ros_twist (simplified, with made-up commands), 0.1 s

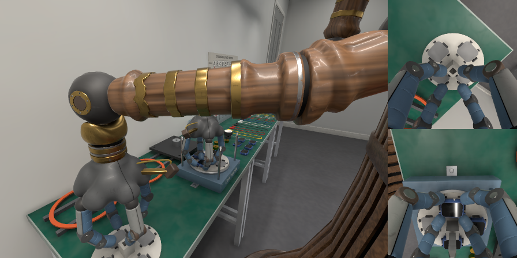R 434 50 872, 0 0 -100, 70 -71 0, 44, tips 0 -32 178, 32 1 178, -1 32 178, -32 0 178. L 433 393 872, 0 0 -100, -99 14 0, 34, tips 0 27 179, 27 0 179, 0 -27 179, -27 0 179. Camera 155 545 1205, 51 -79 -34, -84 -55 1

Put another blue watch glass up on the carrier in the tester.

right_twist: {linear: {x: -0.002, y: 0.001, z: 0.006}, angular: {x: 0.00, y: 0.00, z: 0.00}}
right_gripper: {position: 0.046}
right_thumb: {thumb_x: 0.000, thumb_y: -0.010, thumb_z: 0.002}
right_index: {index_x: 0.000, index_y: 0.000, index_z: 0.000}
right_middle: {middle_x: 0.000, middle_y: 0.000, middle_z: 0.000}
right_ring: {ring_x: -0.014, ring_y: 0.000, ring_z: -0.003}
left_twist: {linear: {x: 0.000, y: 0.000, z: 0.000}, angular: {x: 0.00, y: 0.00, z: 0.00}}
left_gripper: {position: 0.035}
left_thumb: {thumb_x: 0.000, thumb_y: 0.000, thumb_z: 0.000}
left_index: {index_x: 0.000, index_y: 0.000, index_z: 0.000}
left_middle: {middle_x: 0.000, middle_y: 0.000, middle_z: 0.000}
left_ring: {ring_x: 0.000, ring_y: 0.000, ring_z: 0.000}
